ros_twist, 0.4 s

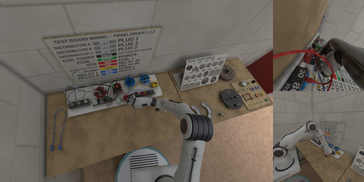R 702 153 80, 81 50 -32, -50 86 7, 0, tips 24 52 155, 26 77 157, 9 65 89, -14 62 79, -31 60 72. Base. Camera 300 244 989, 42 -14 -89, -9 -99 11

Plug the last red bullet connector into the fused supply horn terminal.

twist: {linear: {x: 0.005, y: -0.001, z: 0.002}, angular: {x: -0.01, y: -0.03, z: 0.00}}
gripper: {position: 0.000}
thumb: {thumb_x: 0.000, thumb_y: 0.000, thumb_z: 0.000}
index: {index_x: 0.000, index_y: 0.000, index_z: 0.000}
middle: {middle_x: 0.000, middle_y: 0.000, middle_z: 0.000}
ring: {ring_x: 0.000, ring_y: 0.000, ring_z: 0.000}
little: {little_x: 0.000, little_y: 0.000, little_z: 0.000}
cmd_vel: {linear: {x: 0.000, y: 0.000}, angular: {z: 0.000}}
